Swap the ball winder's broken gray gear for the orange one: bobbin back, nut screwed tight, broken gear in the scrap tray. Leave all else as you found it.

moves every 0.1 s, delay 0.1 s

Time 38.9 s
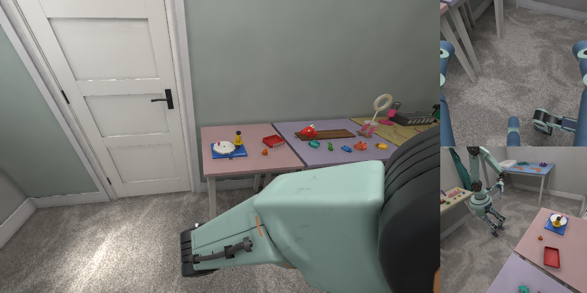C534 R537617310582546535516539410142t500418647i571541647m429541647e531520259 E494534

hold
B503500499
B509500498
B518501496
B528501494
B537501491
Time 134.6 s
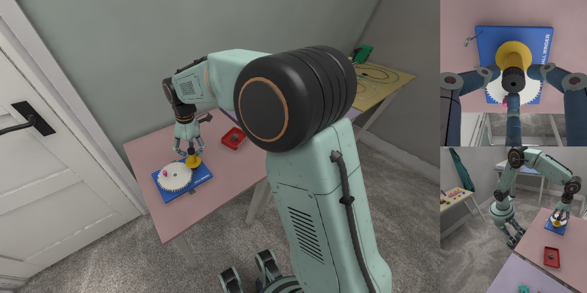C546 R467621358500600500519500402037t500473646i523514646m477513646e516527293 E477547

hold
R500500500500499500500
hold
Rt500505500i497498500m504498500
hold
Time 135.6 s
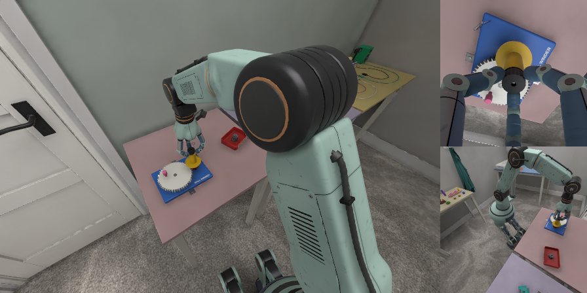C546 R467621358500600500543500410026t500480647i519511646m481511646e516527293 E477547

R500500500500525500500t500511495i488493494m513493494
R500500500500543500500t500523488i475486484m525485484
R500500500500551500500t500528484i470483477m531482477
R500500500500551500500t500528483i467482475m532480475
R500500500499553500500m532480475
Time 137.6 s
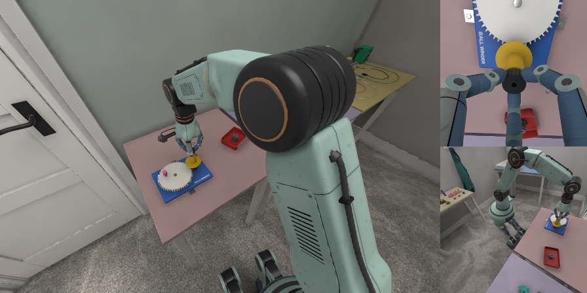C546 R467622358500600500495500600021t500482646i517509645m484510645e515528293 E477547

R500500501500553501500
R500500501501550500500
R501500501500539500500
R501499501500526500500
R501499501500521500500
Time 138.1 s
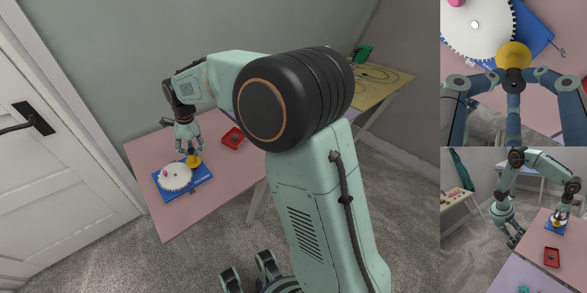C546 R467622358500600500576500565021t500482646i516510645m483509645e515528293 E477547

R501500500500520500500
R501500500500519500500
R501499500500519500500
R501499500501519500500
R501500500501520500500
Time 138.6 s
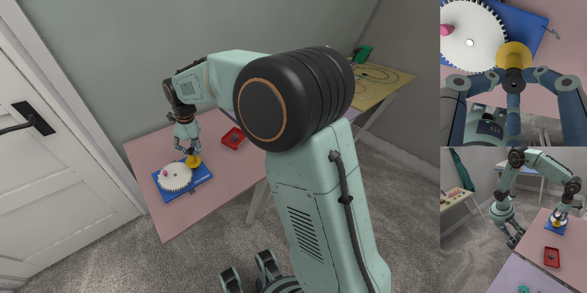C546 R467622358500600499595500531021t500482646i516510645m483509645e516528293 E477547

R501500500500519500500
R501499500500519500500
R501499500500519500500
R501500500500519500500
R501499500500520500500
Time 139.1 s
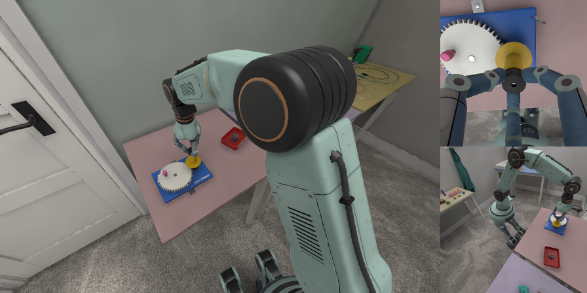C546 R467622358500600500600500495021t500482646i516509645m483509645e516527293 E477547

R500499500500520500500
R500500500500520500500
R501499500500520500500
R501499500500519500500
R501499500500518500500
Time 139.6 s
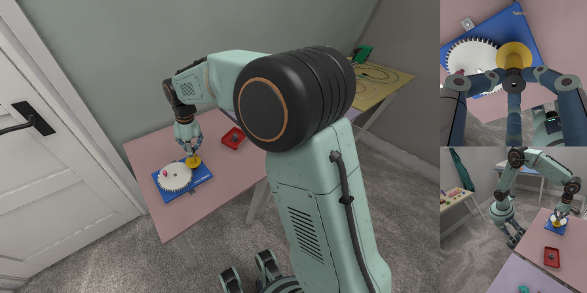C546 R467622358500600500591500458021t500482646i517509645m484510645e516527293 E477547

R501499500500514500500
R501499500500510500500t500527484i465486475m529477476
R501499501500508500500
R500500500500499500500i464488474m526475476
hold
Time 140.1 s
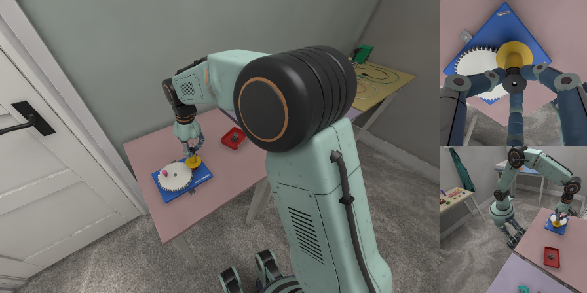C546 R467622358500600500578500438021t500482646i518506646m486512645e516527293 E477547

hold
Ri463489474m526474476
hold
Rt500523487i467489478m524476480
Rt500510495i485495493m511490493
Rt500499500i501500500m500501500
Rt500497500i502501500m498501500
Rt500496500i503502500m496502500
Rt500488500i508507500m489504500
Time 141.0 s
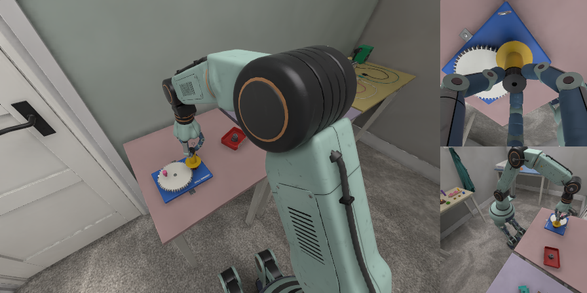C546 R467622358500600500581500441026t500479646i521508646m484514646e516527293 E477547

Rt500488500i509509500m487504500
Rt500492501i506506501m491502501
Ri502503500
hold
R500499500
R500493500
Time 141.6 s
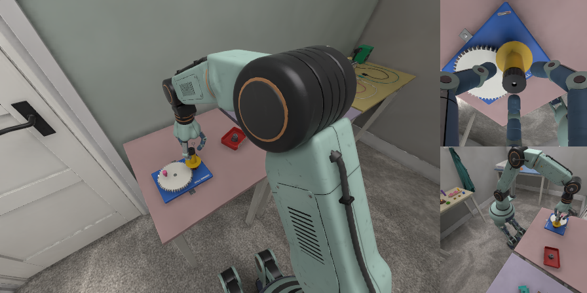C546 R467622358500600500580500441048t500468647i528515646m473517646e516527293 E477547

R501485500
R503473497500498500500
R505462493500496500500
R509463486500491500500
R514471480500487500500
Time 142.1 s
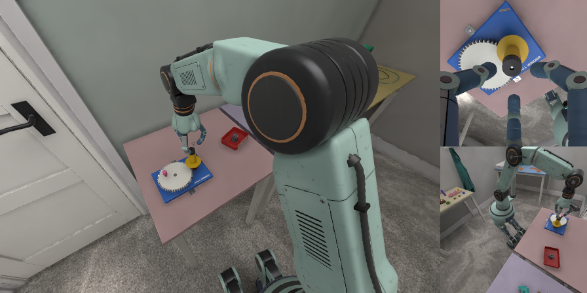C546 R469608356499600500583501444047t500468647i528515646m473516646e520522287 E477547

R513481481500488499500
R509488487500492499500
R504494494499496500500
hold
R500500500
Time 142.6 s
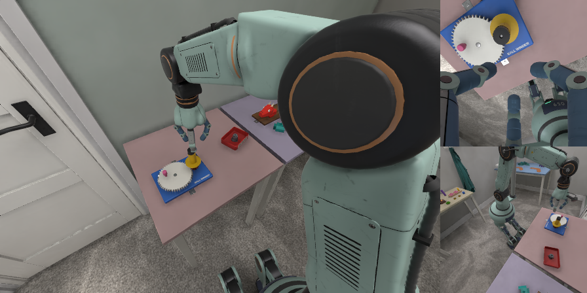C546 R474601349499600500591501458047t500468647i528515646m473516646e524518281 E477547

hold
hold
hold
hold
hold
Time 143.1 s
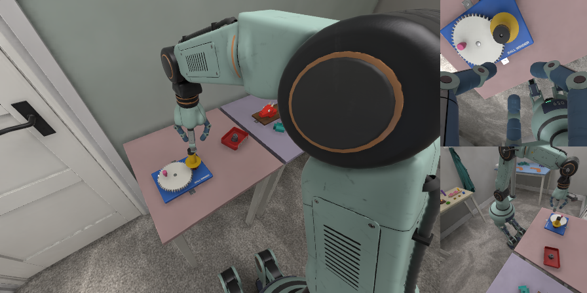C546 R474601349499600500591500458047t500468647i528515646m473516646e524518281 E477547

hold
hold
hold
hold
hold
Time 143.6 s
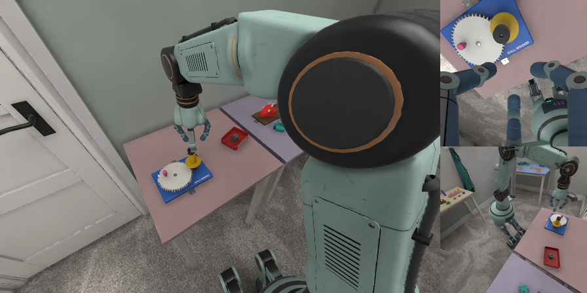C546 R474601349499600500591500458047t500468647i528515646m473516646e524518281 E477547

done
